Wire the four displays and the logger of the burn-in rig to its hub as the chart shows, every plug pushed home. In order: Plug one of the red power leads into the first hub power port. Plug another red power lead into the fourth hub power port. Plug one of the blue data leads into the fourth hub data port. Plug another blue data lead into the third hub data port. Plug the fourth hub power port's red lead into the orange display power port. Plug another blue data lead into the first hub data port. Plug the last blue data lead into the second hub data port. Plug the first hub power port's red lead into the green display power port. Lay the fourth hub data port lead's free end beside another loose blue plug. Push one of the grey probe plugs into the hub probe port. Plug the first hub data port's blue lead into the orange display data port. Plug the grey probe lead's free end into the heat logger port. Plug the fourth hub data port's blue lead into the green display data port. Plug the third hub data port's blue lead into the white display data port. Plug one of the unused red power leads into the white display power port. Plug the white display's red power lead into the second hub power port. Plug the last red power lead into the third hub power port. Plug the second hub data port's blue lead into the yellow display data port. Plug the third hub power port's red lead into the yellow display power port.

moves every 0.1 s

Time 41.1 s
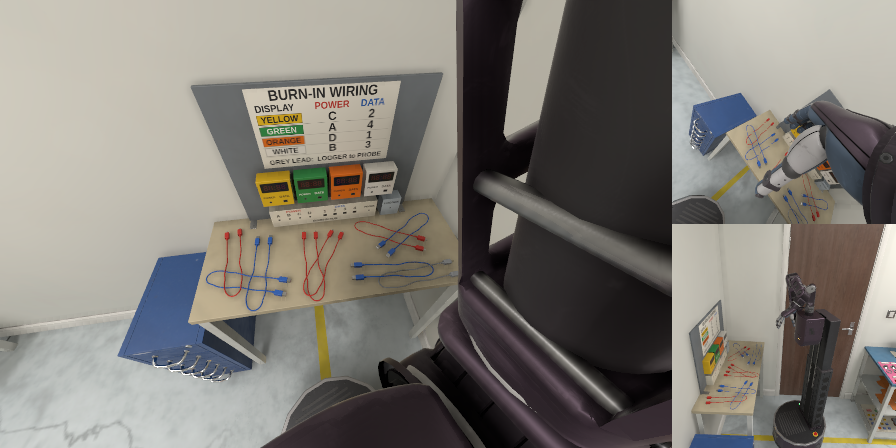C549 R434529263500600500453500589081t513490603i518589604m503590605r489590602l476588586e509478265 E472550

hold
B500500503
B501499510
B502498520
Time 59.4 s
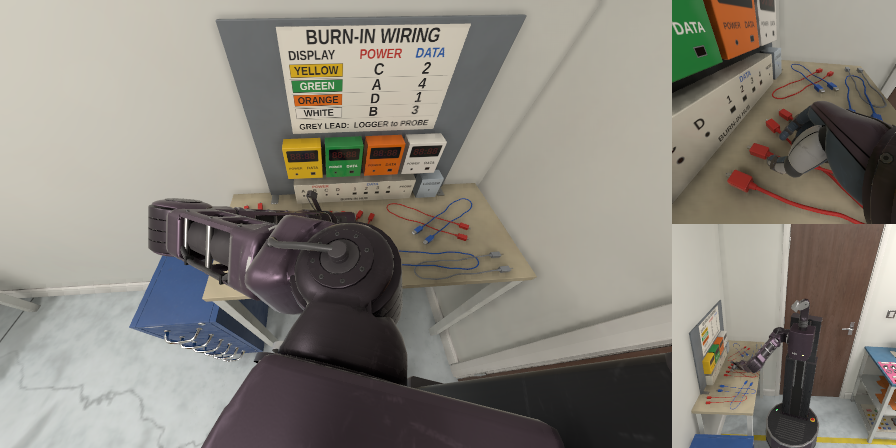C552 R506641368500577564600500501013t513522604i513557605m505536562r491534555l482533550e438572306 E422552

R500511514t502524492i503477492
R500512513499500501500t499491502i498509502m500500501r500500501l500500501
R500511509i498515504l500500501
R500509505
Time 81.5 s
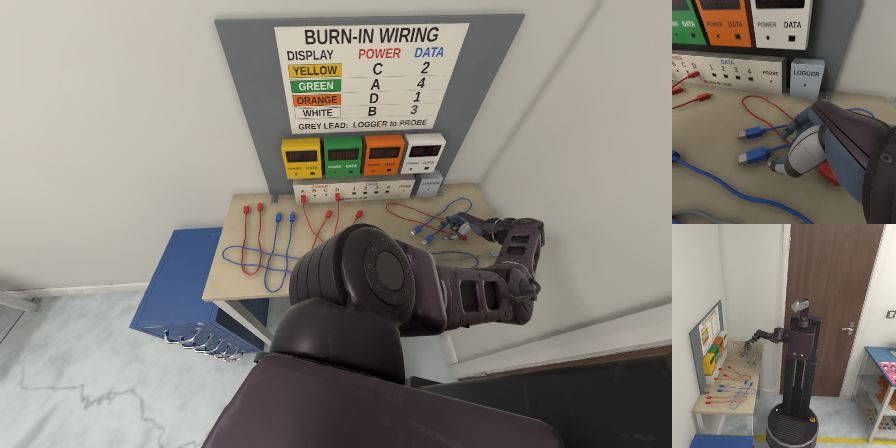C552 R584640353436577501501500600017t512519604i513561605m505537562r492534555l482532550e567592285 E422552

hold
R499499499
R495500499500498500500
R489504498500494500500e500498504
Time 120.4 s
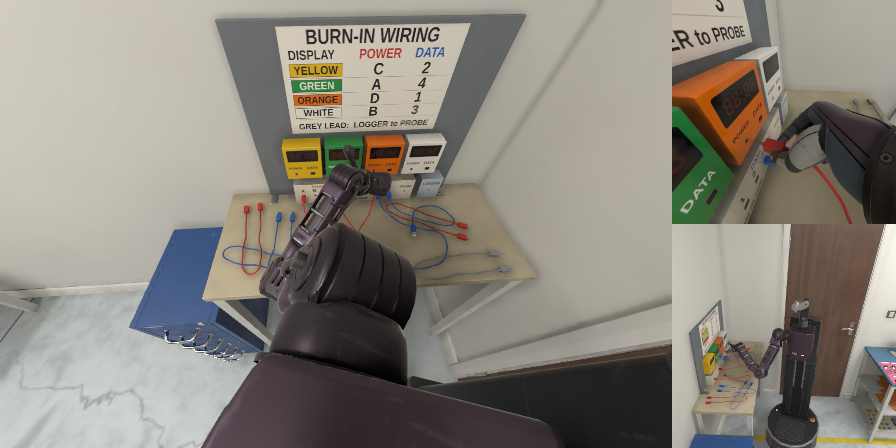C552 R531613382499571571600500501005t513527604i513551605m506538553r492536547l482535543e471614301 E422552

R506499511500491500500
R501507508
R499507504
hold
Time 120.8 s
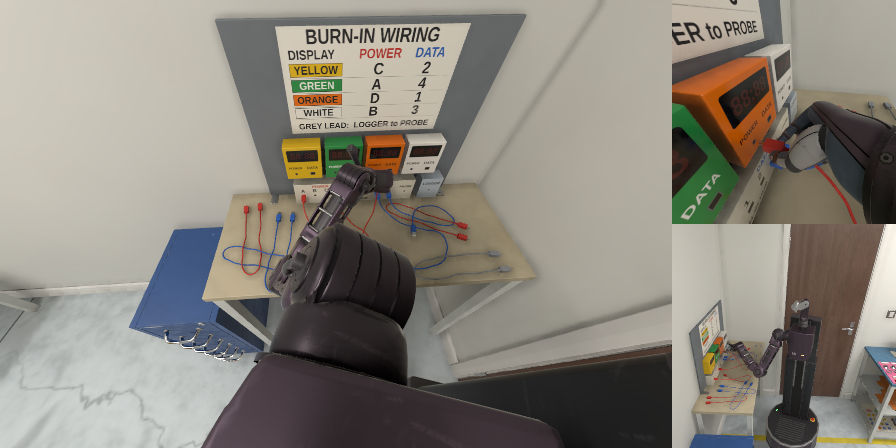C552 R531615385495571570600500507005t513527604i513551605m506538553r492536547l482535543e476615302 E422552

hold
R500500499
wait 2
R499499502499500500500
R499499504498501500500
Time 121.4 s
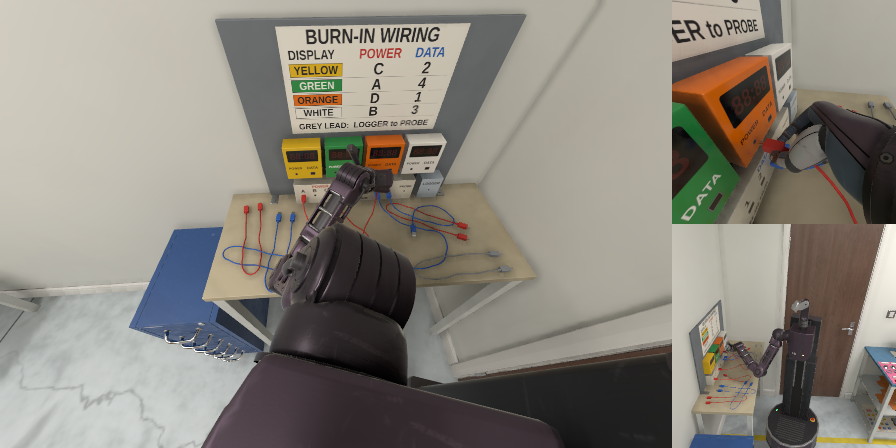C552 R531615386495572570600500507005t513527604i513551605m506538553r492536547l482535543e476615303 E422552

R499499505
R498499505499501500500
R497499505
R497499504
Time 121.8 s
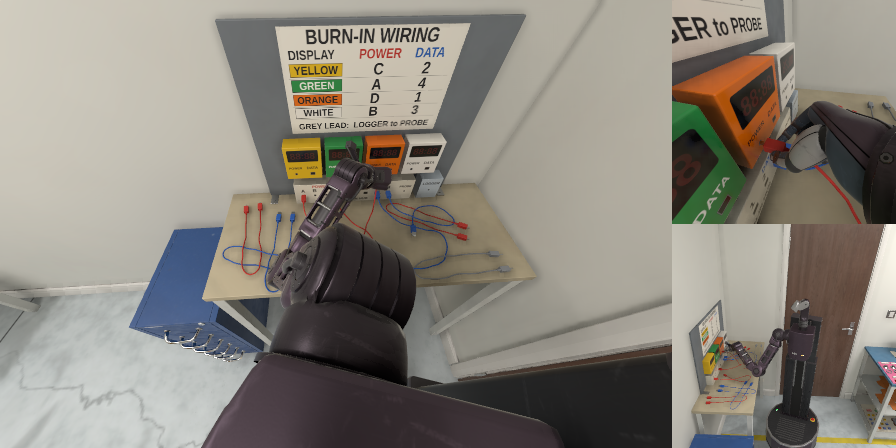C552 R531615388496573569600501505005t512527604i513551605m506538553r492536547l482535543e475614306 E422552

R498500503t503512496i502489496
Rt503514495i502487495
Rt504516495i503484494
Rt503517494i503482493
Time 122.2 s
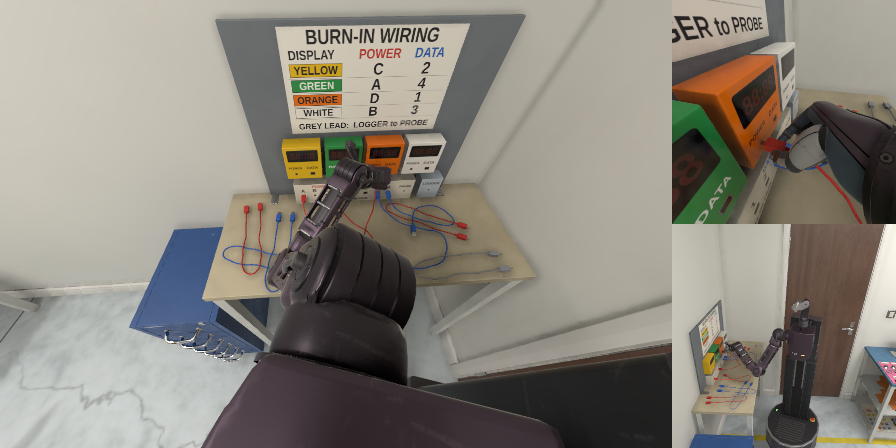C552 R531615389496573569600501505004t513528604i513551605m506538553r492536547l482535543e475614306 E422552

R499499502t504522491i504477490
R498499503t505528487i506472486
R498500505t505529486i506471485
R497500506i506471484
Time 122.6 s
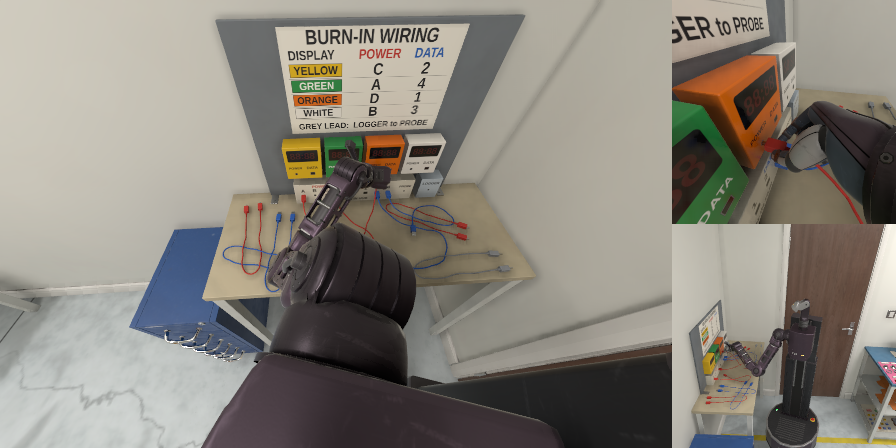C552 R531615389496573569600501505003t512529604i513551605m506538553r492536547l482535543e475613307 E422552

R496500506t506528486
R496500506
hold
hold
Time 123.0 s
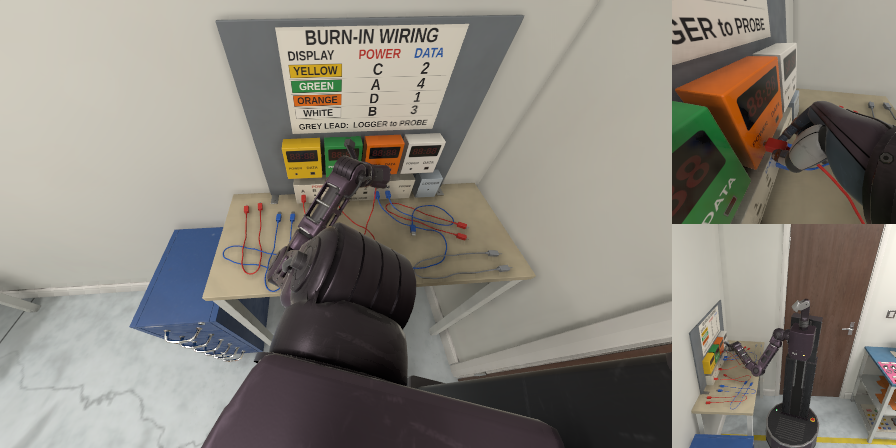C552 R530614390496573569600500505003t512529603i513551605m506538553r492536547l482535543e474613308 E422552

hold
R497501506
R496501507
R495501508
R494502510
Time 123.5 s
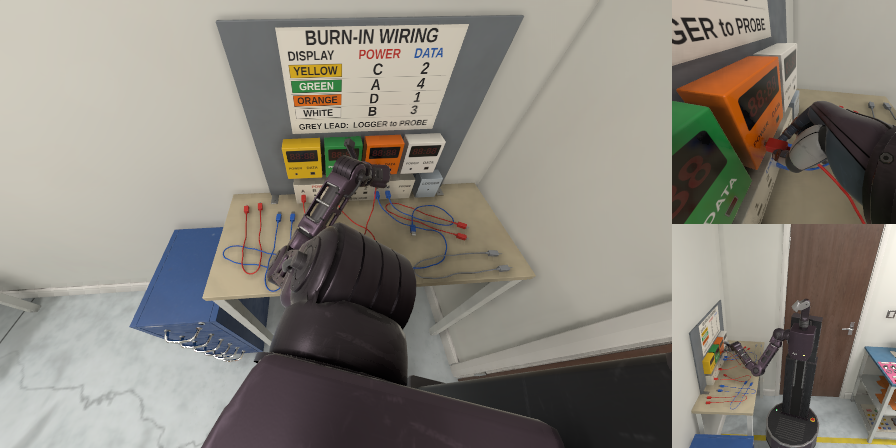C552 R530614391497573568600500504003t511530603i513552605m506538553r492536547l482535543e474613308 E422552

R494502510e504500502
R494502510t506527487e504500502
R495502508
hold
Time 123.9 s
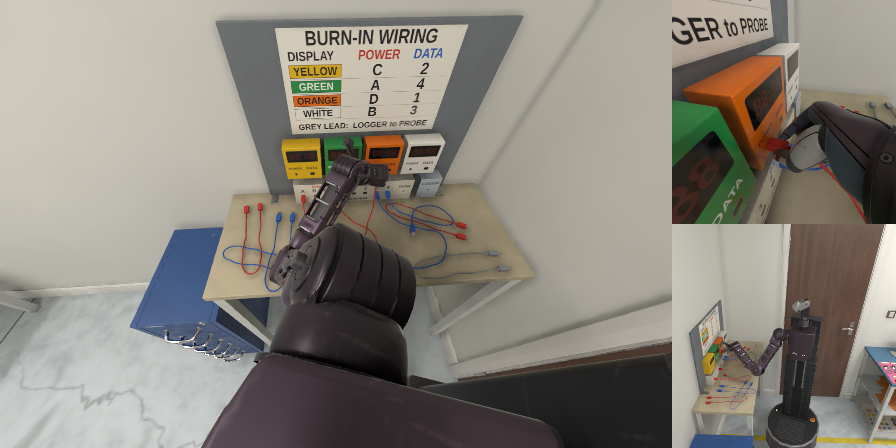C552 R530615392497573569600500504002t510531603i513553605m506538553r492536547l482535543e475613309 E422552

R495502507
hold
Re497498502
Re483488507
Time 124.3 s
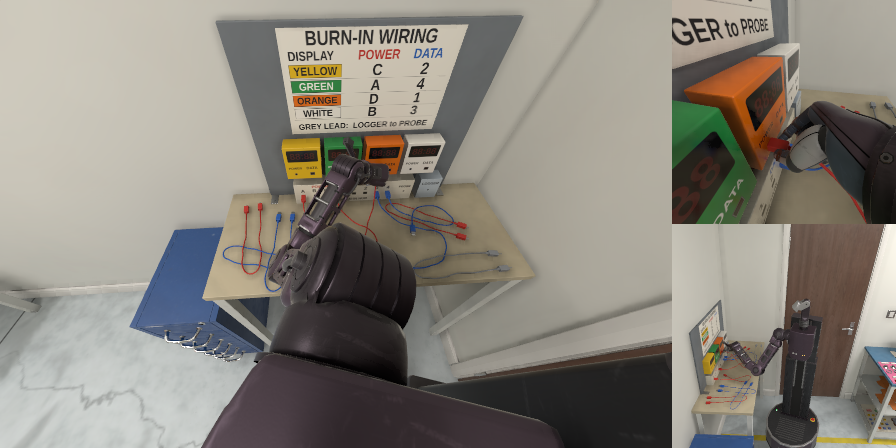C552 R529614392497573569600500504002t510531603i513553605m506538553r492536547l482535543e474613309 E422552

Re468475513
Re463466516
Re466461518
Re470458518
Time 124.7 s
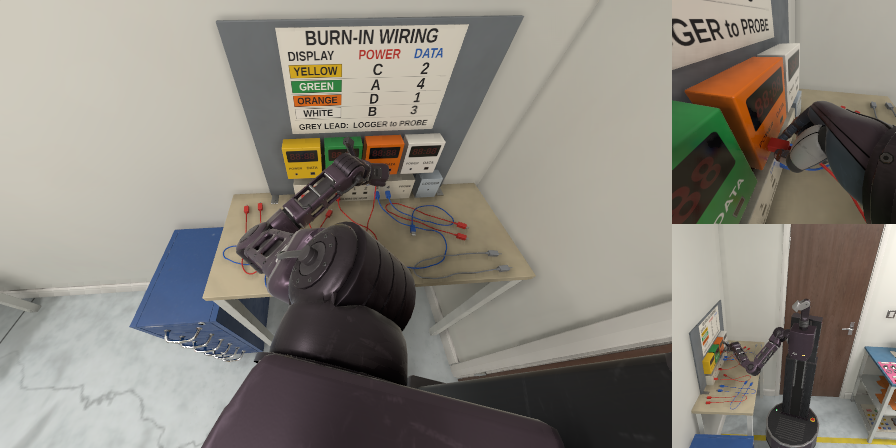C552 R530614392496573569600501505002t509531603i513553605m506538553r492536547l482535543e461600314 E422552

Re475456519
Re480455519
Re486456519
Re491457519
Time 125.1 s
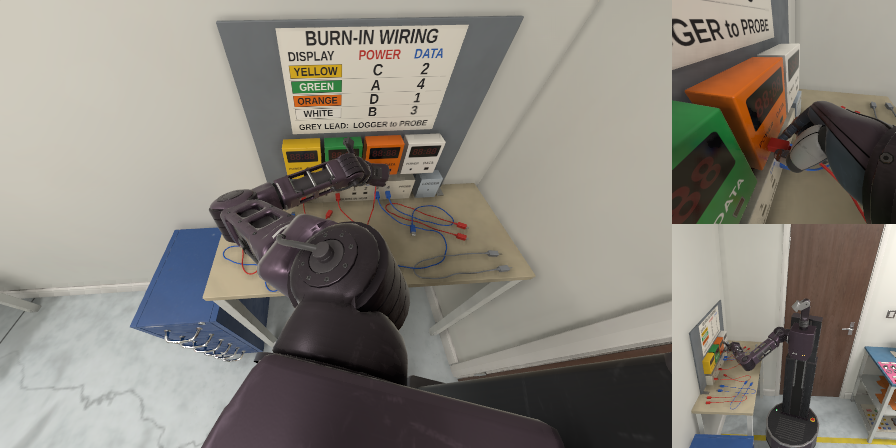C552 R530614392497572569600500504002t509531603i513553605m506538553r492536547l482535543e453583322 E422552

Re495458518
Re499461516
Re502463515
Re505467514
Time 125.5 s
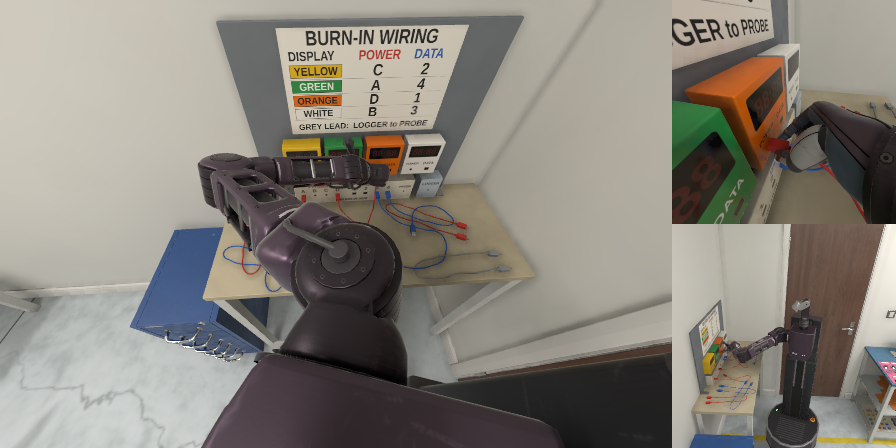C552 R530614392497572569600500504002t509531603i513553605m506538553r492536547l482535543e451566328 E422552

Re507470513
Re507472511
Re510476511
Re509478509
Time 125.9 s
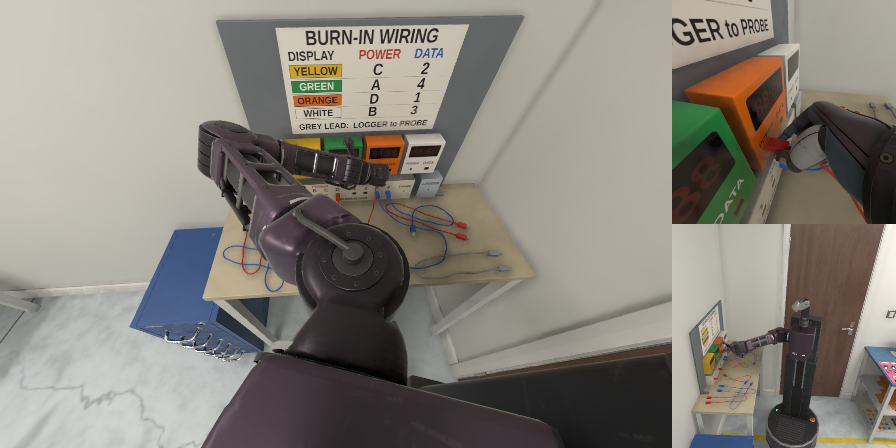C552 R530614392497573569600500504002t509531603i513553605m506538553r492536547l482535543e454555333 E422552

Re510480509
Rt506525488i506470485e512480509
R497502504t503512496i503484495e510484507
R499501500500499500500t500499500i500501500
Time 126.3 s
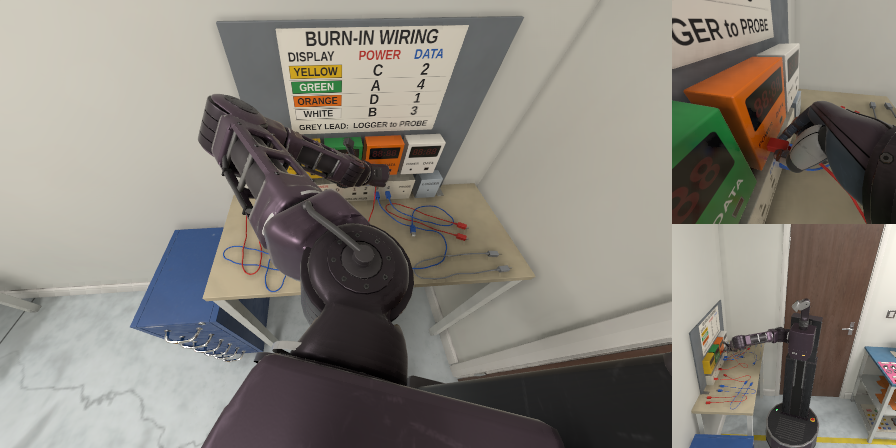C552 R530614392497573569600500504003t510530603i513553606m506538553r492536547l482535543e458547336 E422552

R499501499500500500500t500498500i500502500
R499500500t500496500i500504500
R500493495t501492501i500505500m500499502r500500501l500500501
R500484489t502492501i500505499m500499506r500497503l500499503
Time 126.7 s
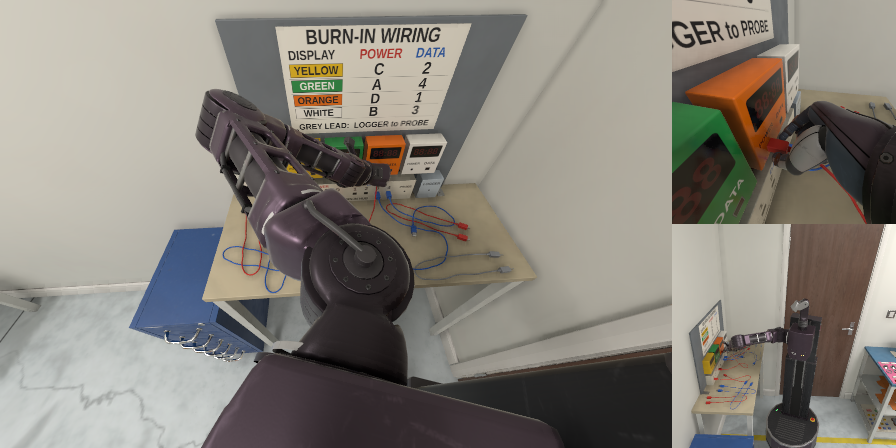C552 R530613390497573569600500504011t510525603i513559606m506537554r492536548l481535543e459545334 E422552

R494483483500505500500t502494501i500502500m500498506r500498505l501498504
R484491478499512500500t502497501i500499500m500499506r500499503l501499504
R477498477498517500500m500500504r500500502l500500503
R474504477498519500500r500500502l500500502
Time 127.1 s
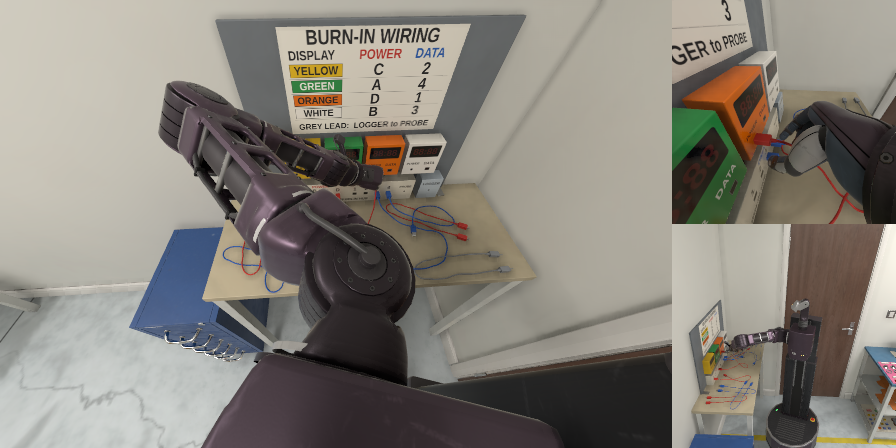C552 R524610381509574567599500487015t512520605i513559605m506536561r492534552l482533548e451540328 E422552

R474507478498519500500
R475508479498519500500r500500502l500500501
R475508479498519501500m500500501r500500502l500500501
R474508479498519501500
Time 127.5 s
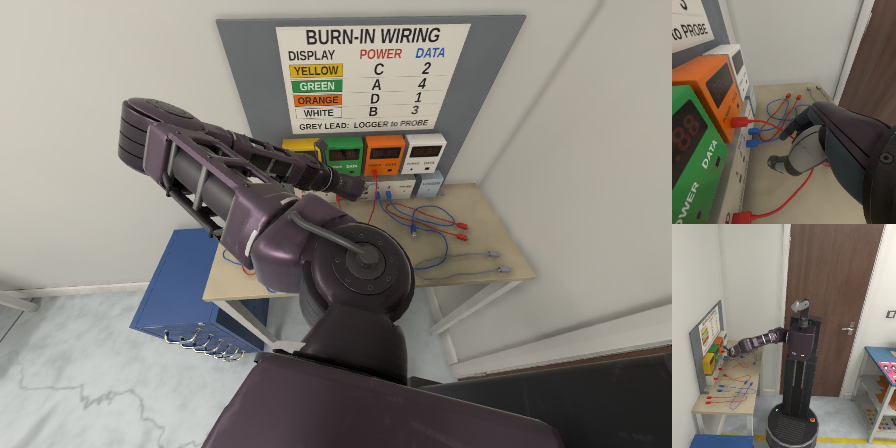C552 R514613373526575560592501461015t512520605i513559605m506536562r492534555l482533549e442541319 E422552

R474508479498519501500
R475508479498520501500
R475508479498520502500l501500501
R476508479498519502500
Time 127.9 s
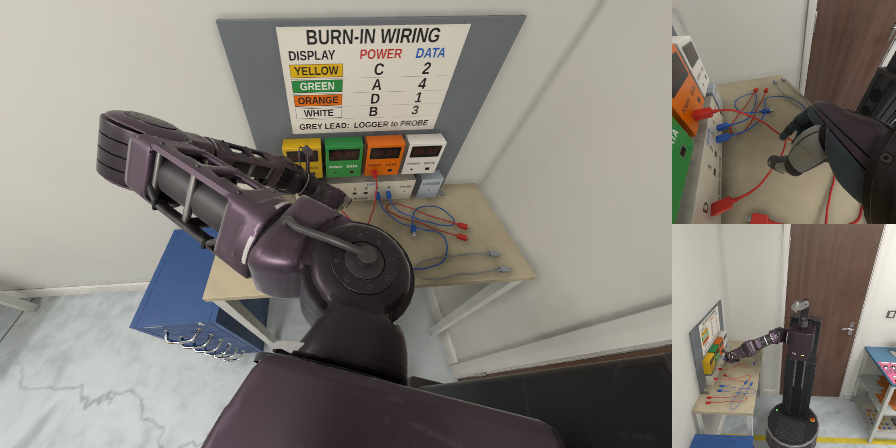C552 R504616364540577549577501437015t512520605i513559605m506536562r492534555l482533550e438542313 E422552

R476508480498519501500
R475508480498519501500
R475508479498519502500
R476508479499519502500
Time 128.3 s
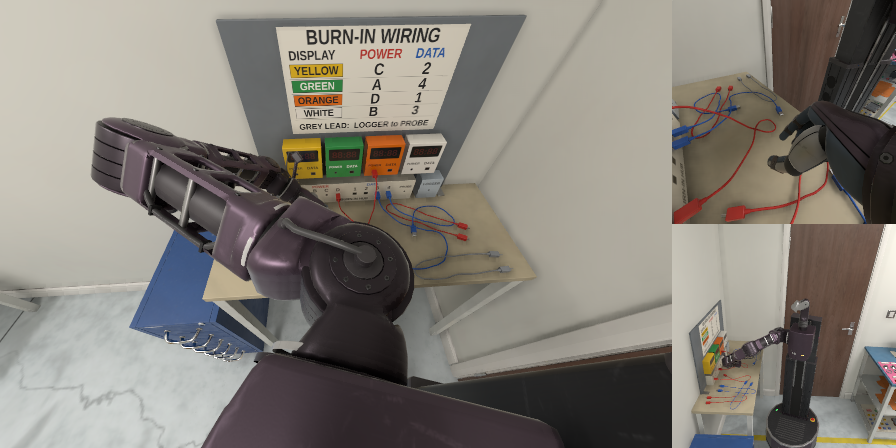C552 R494619355550579535558500418015t512520605i513559605m506536562r492534555l482533550e437543311 E422552

R476508479499519502500
R476508480499520502500
R476508480499520503500
R477509479499520503500
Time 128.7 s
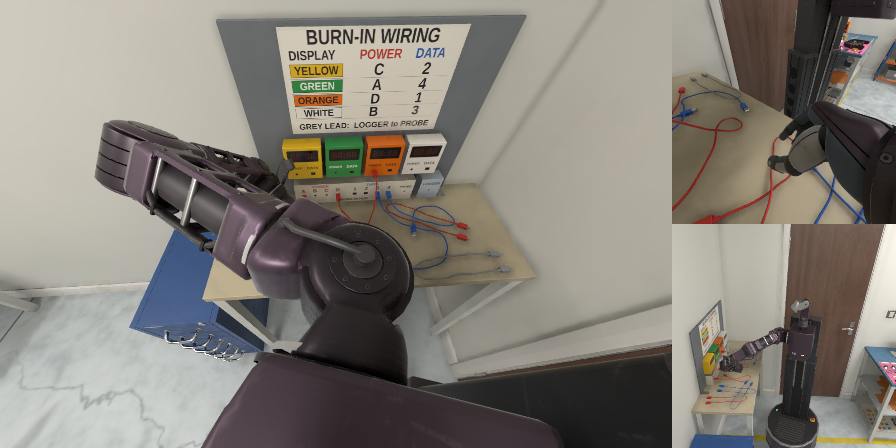C552 R484623346555581520533501406015t512520605i513559605m506536562r492534555l482533550e437545312 E422552

R477508479499519503500
R477508479499519502500
R477508480499519502500e506499509
R477510480499519503500
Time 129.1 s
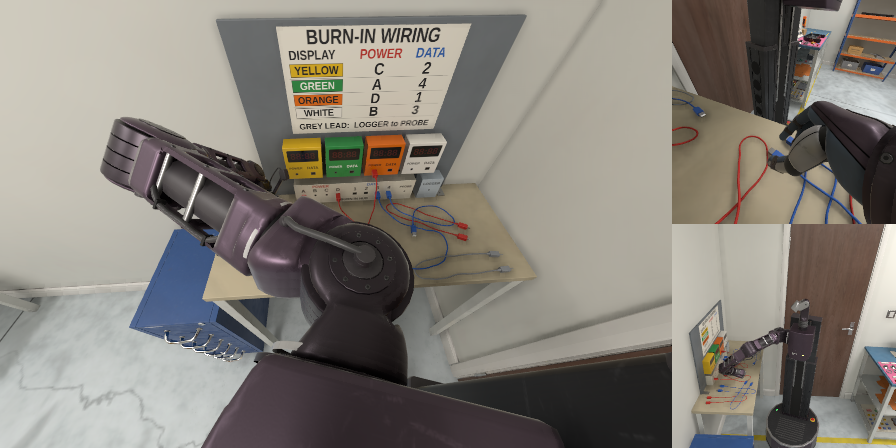C552 R474626338556583504507500400015t512520605i513559605m506536562r492534555l482533550e439545314 E422552

R480518482500517503500
R486529486500513502500
R492532492500508501500
R497526496
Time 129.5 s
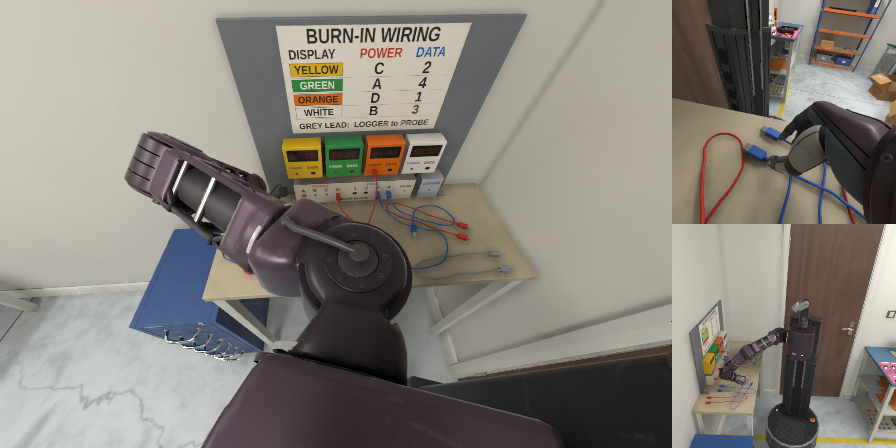C552 R469637333555584495490500400015t512520605i513559605m506536562r492534555l482533550e440551316 E422552

R500516498
hold
hold
hold
hold
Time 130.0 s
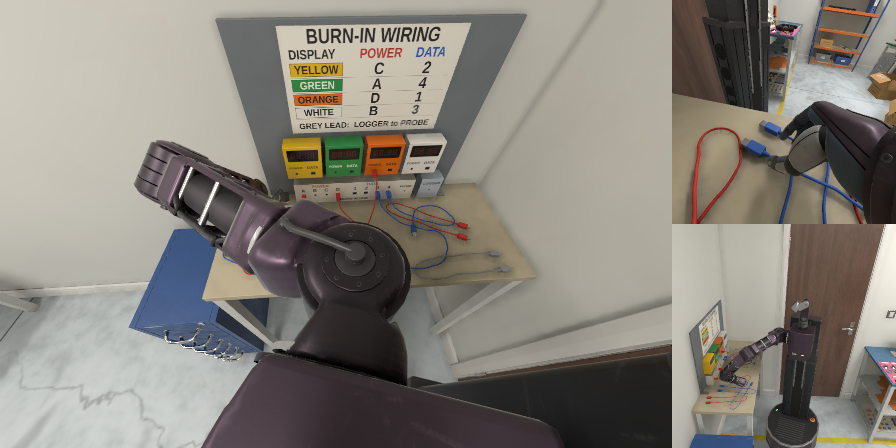C552 R469640333554584495490500400015t512520605i513559605m506536562r492534555l482533550e440555317 E422552

hold
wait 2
R507504499
R513508498500499501500
R517511498
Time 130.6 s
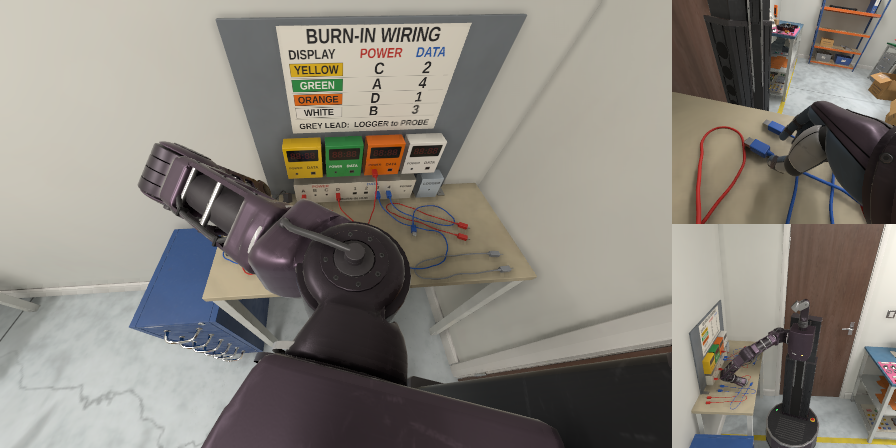C552 R471642333554584495491500400015t512520605i513559605m506536562r492534555l482533550e441556317 E422552

R516511498
R511511498501499500500
R506509498
R502506499
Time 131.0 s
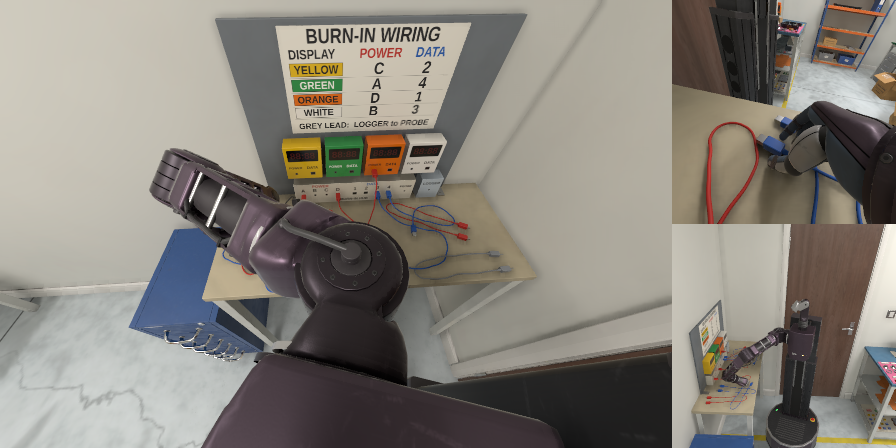C552 R476647332554584496492500400015t512520605i513559605m506536562r492534555l482533550e442559318 E422552

R501502499
hold
hold
R501501499t499505500i499495500
R501500499
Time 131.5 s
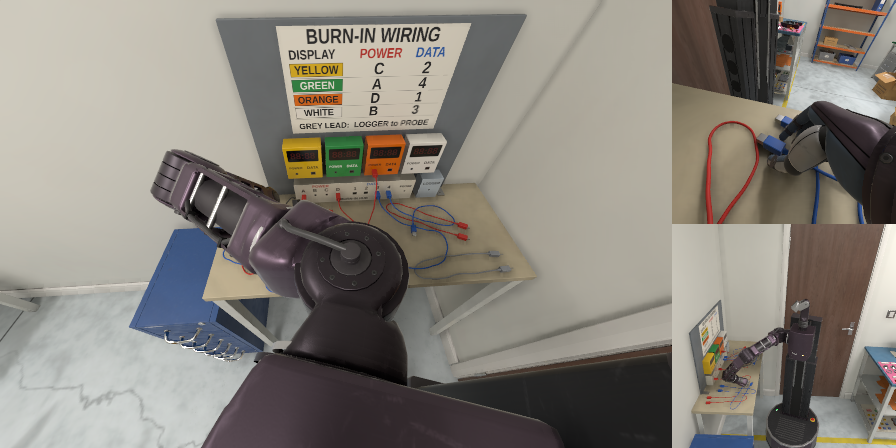C552 R476647332554584496492500400013t513522605i513558606m506536562r492534555l482533550e442559318 E422552

Rt499505500i500494500
Rt500505500i501493500
Rt500505500i501493500
Rt500505500i501493500
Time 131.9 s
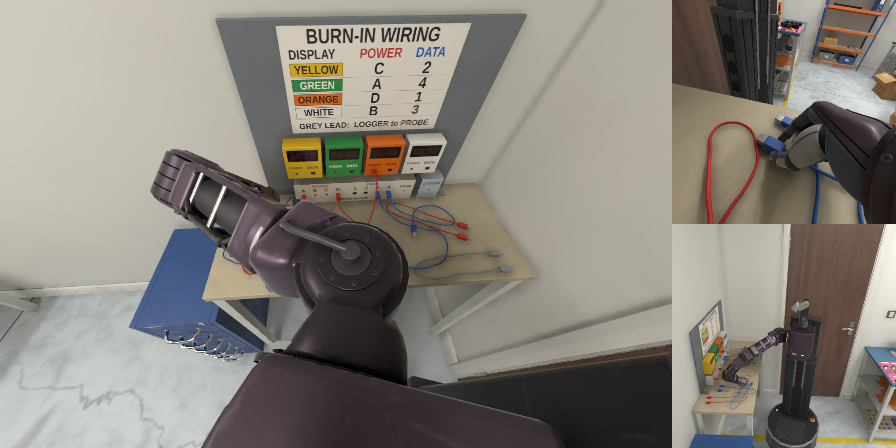C552 R476646332554584496492500400006t513526605i513552606m506536562r492534555l482533550e442559318 E422552

Rt500503499i501495499
Rt500507498i501491497m500500499r500500499l500500499
Rt501512496i502488495m500500497r500500497l500500498
Rt501514495i502487495
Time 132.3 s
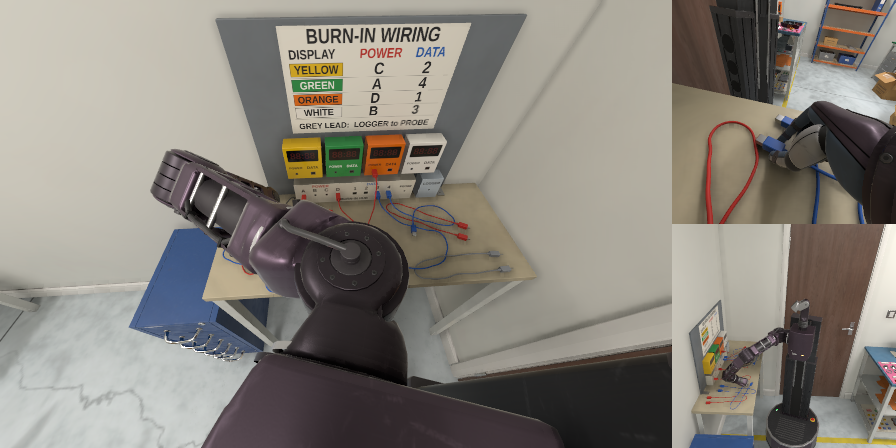C552 R476647332554584496492501400005t513526605i514550606m506537561r492534553l482533549e442559318 E422552

R501499499t501516494i502486494m500500497l500500498
R501491499t501522491i503480491m500500497r500500498l501500498
R501479499t501519493i503482492r500500498
R500465499t501512497i502487496m500500497r500500498l500500498e497468499
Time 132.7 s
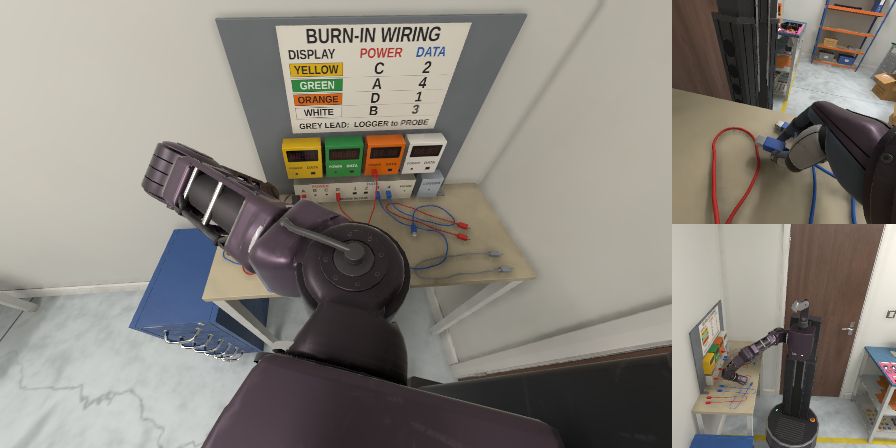C552 R476641332554584496492501400003t512528604i514550605m506537557r492533551l483533547e441556318 E422552

R501457500500499500500t502510497i501488496r500500498l500500498
R507462506500492500500t503513496i502486495m500500497r500500498
R513473511499485500500t503516495i502484494r500501498l500500498
R515483515499481499500t503518494i503482493m500500498
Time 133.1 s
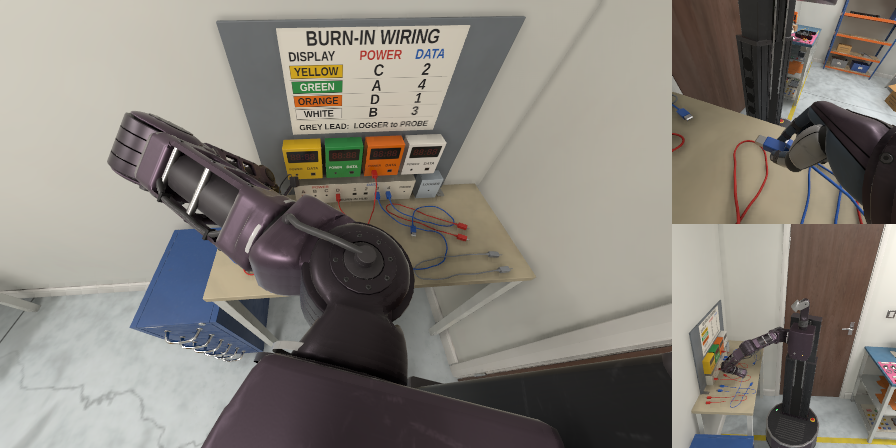C552 R479628336553585503506500400004t512527604i513550606m506537554r492534549l482533544e440544316 E422552

R516491516500480499500t503520492i503480491m500501498l500501499
R517495516501480499500t504522491i504478490r500501499l500501499
R517495516501480500500t504519493i500480491
R517495516500480500500t506521492i501478490l500501499
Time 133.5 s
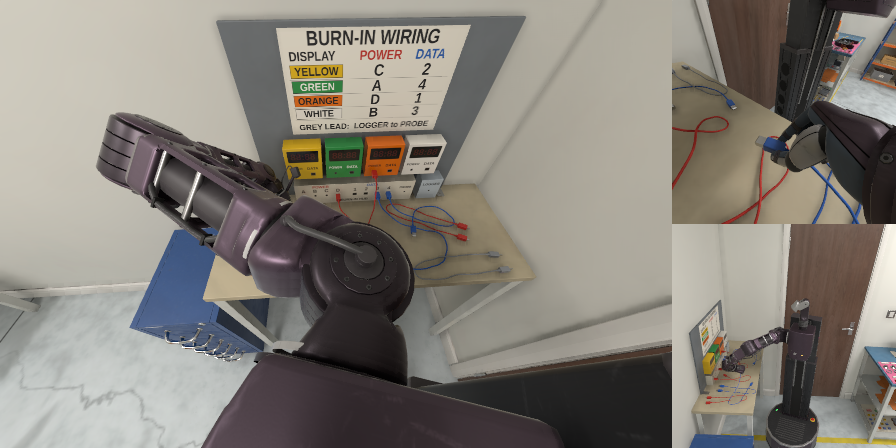C552 R486626344550585519535500406004t512527604i513550605m506538552r492535548l482534543e438543313 E422552

R517495517500479499500i504479490r499501499
R517495517500480499500t504520492i504481492
R517495516501480500500t503522491i504479491
R517495516501480500500
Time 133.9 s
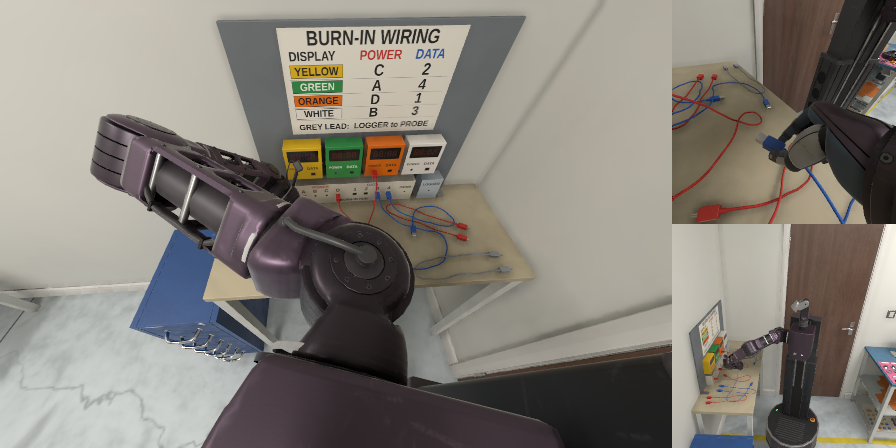C552 R493624352543584533560500420004t514527604i513550605m506538552r491536547l482535543e438543312 E422552

R517494516500480500500t502522491
R517494516500480500500
R518495516501480500500
R518495516501480499500
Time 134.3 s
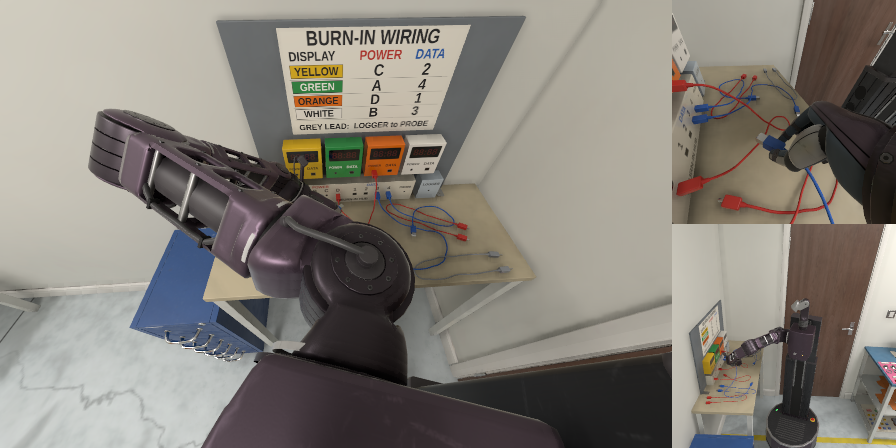C552 R500622359532584544581500441004t514528604i513550606m506538552r491536547l482535543e438542312 E422552

R518495517501480499500
R517495517501480500500
R517495517500480500500
R518494517500480500500
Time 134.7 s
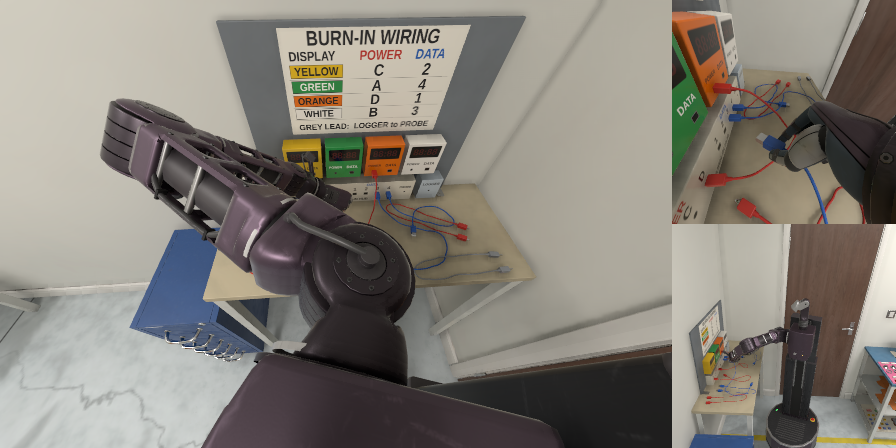C552 R506620367518584551594500467004t514528604i513550606m506538552r491536547l482535543e440540316 E422552

R518494517501480500500
R518495517501480500500
R518495517501480500500t500521491i504478490
R518497517500480500500
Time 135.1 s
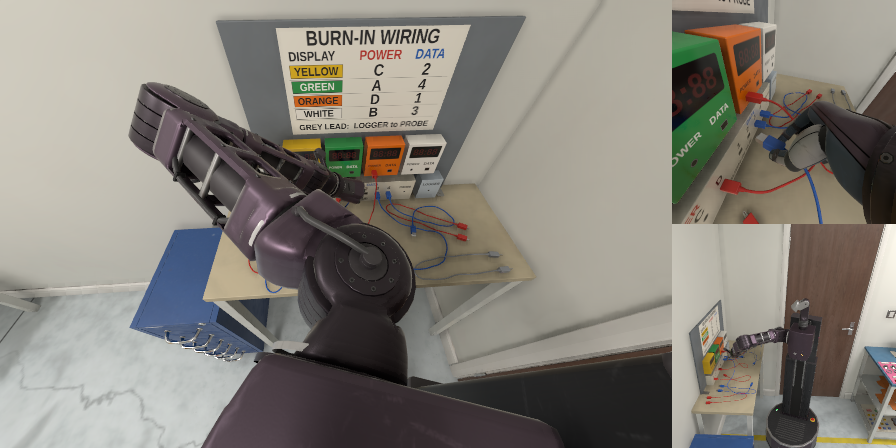C552 R513618375502584554600500496004t514528604i514550606m506538552r491536547l482535543e446539323 E422552

R518502517500481500500
R513519513501486500500
R508537508501491500500
R503542506t504521492
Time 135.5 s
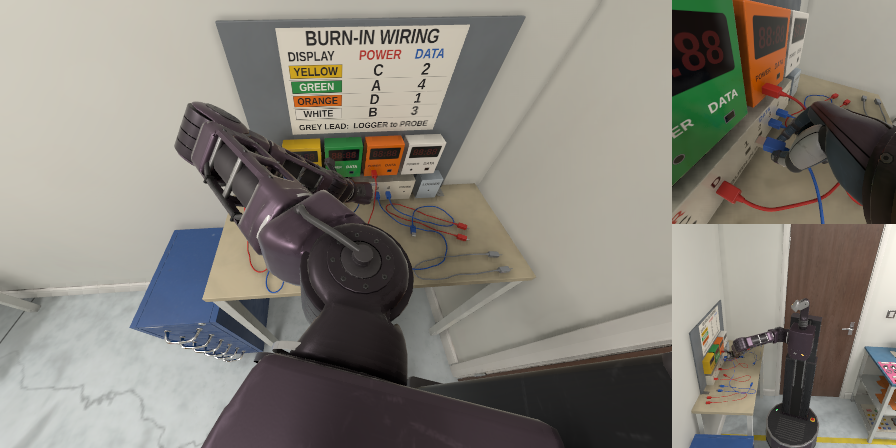C552 R518629380493584554599500514003t511528604i514550606m506538552r491536547l482535543e452548330 E422552

R501538506500498500500
R500528506
R500517506
R499508504
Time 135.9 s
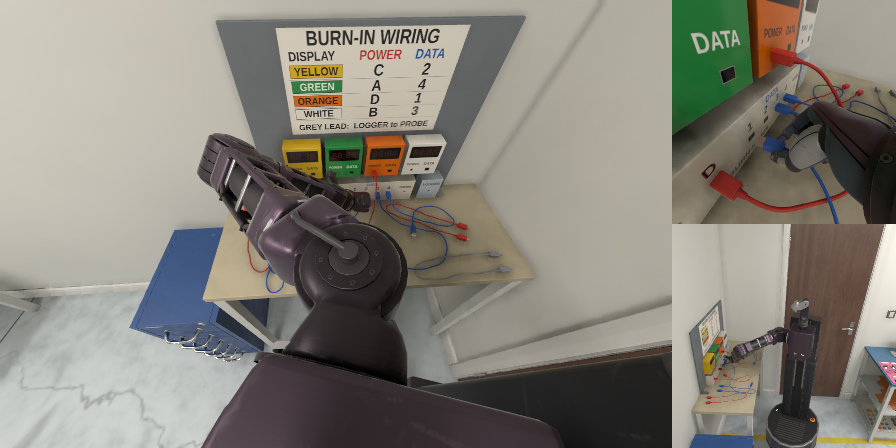C552 R518639384492584554599500515004t512528604i514550606m506538552r491536547l482535543e454560330 E422552

Rt504515495i502484493r500501500
Rt503509497i500490496
hold
hold
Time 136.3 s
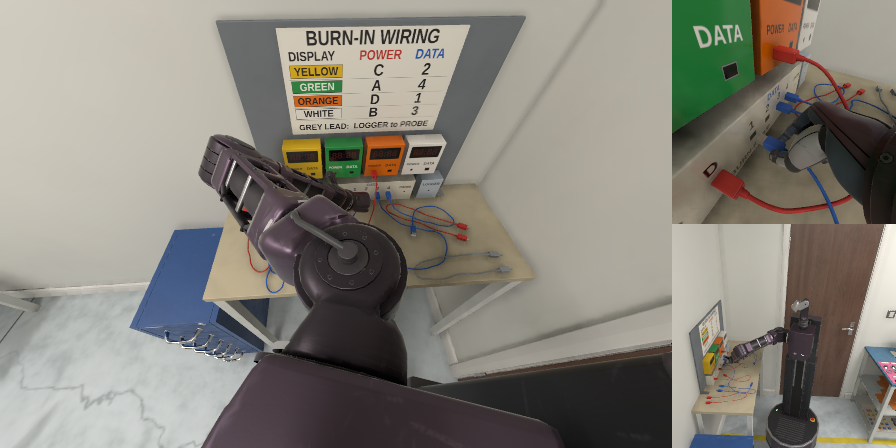C552 R518640384492584554599500515005t514527604i513551605m506538552r491536547l482535543e454561331 E422552

R500498500499504500500
R499497501497508499500
R498497503497508499500
R498498504
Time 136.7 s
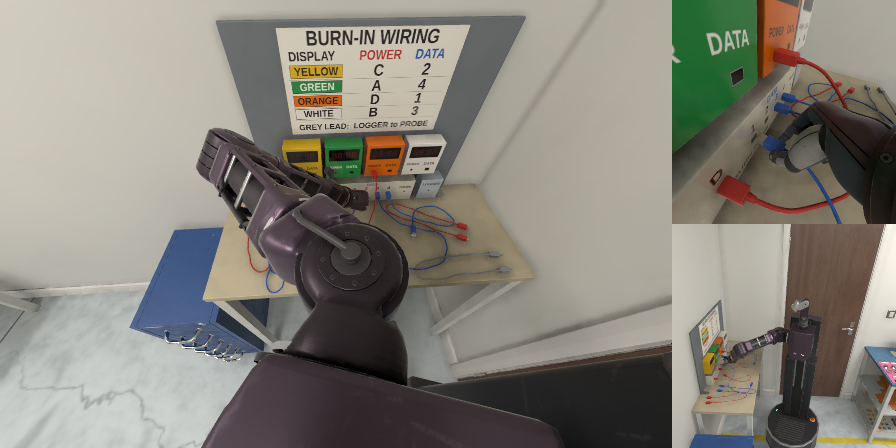C552 R517639385497586552600499506005t514527604i513551605m506538552r491536547l482535543e454558331 E422552

R500499504
R500500504
R500500503
R499499502t501512497i502488496
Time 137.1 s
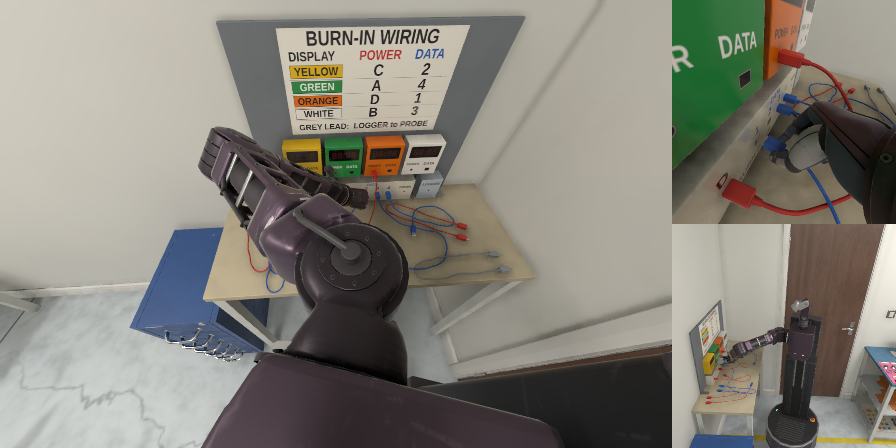C552 R517639386498586551600499506005t513527604i513551605m506538552r491536547l482535543e455558332 E422552

Rt502514496i503486495
Rt502517495i503484494
Rt503519493i504481492
R500500500t503521492i503478491
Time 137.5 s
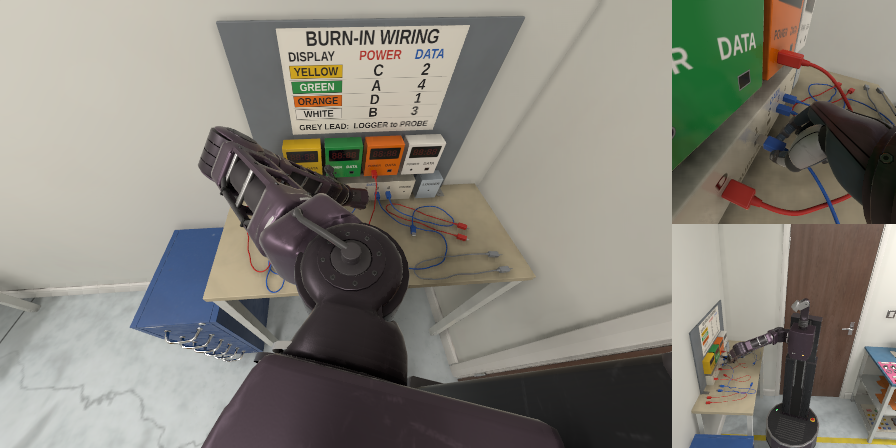C552 R517639386498586551600499505004t512528604i520550606m506538552r491536547l482535543e455558332 E422552

R499500498i501477490
R499500495t506521492i496477489
R500499493t508517494i499482492
R501499495t508511497i501489496
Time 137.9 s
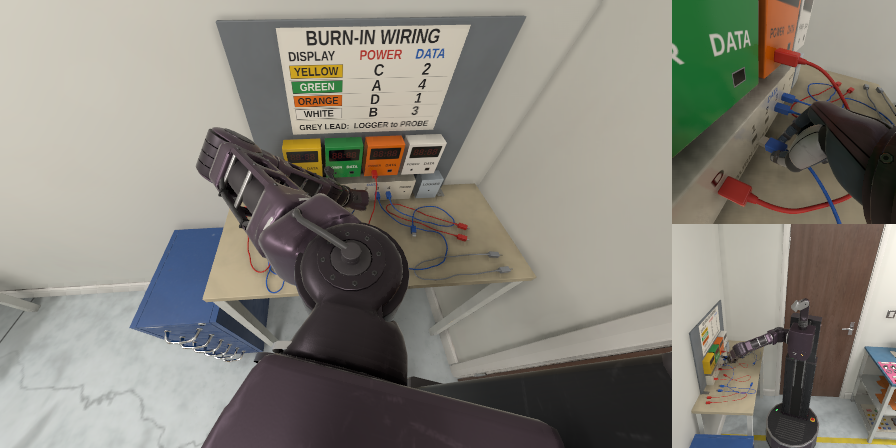C552 R517639385498586552600499506005t513527604i513550605m506538552r491536547l482535543e454558331 E422552

Rt506510497i502491497
Rt502510497
Rt499510497i501489497
Ri501489496
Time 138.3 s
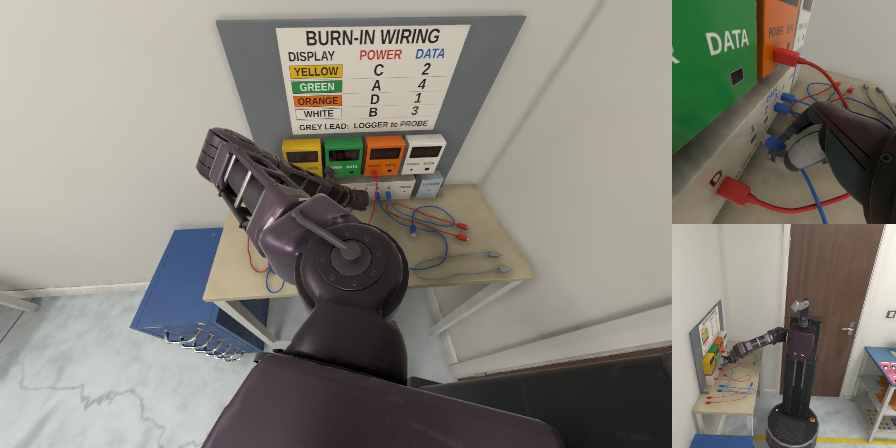C552 R517639384497586552600499506005t516527604i513551606m506538552r491536547l482535543e454558331 E422552

R500499498500495500500
R500498498500489500500
R501498498500485499500
R501498498501484499500
